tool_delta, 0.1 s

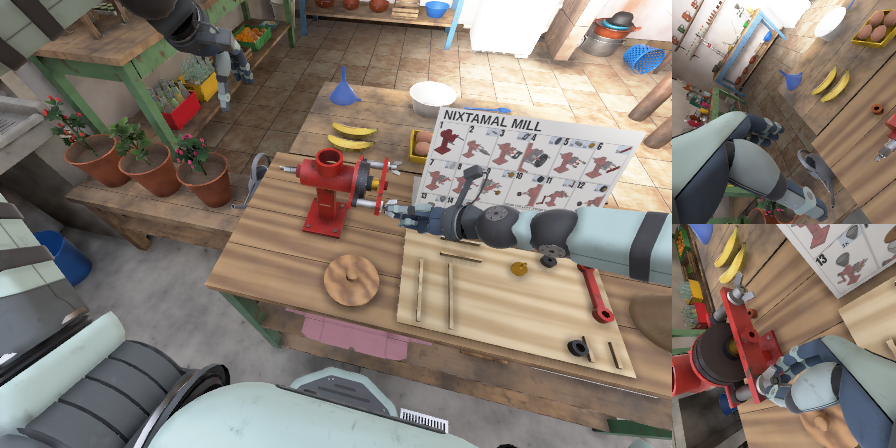R 114 436 345, -96 5 27, 18 86 48, 8, tips 12 30 104, 20 52 105, 5 49 105, -8 36 47. L -184 261 486, 0 100 0, -23 0 -97, 81, tips 13 10 103, 18 -89 104, 3 -89 105, -11 -90 102. Base. Camera 607, 0 82 58, 100 0 0

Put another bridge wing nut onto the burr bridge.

R499501501500498531492t503512496i498491496m500496498r500500500 L500500500500500500500 B500500500
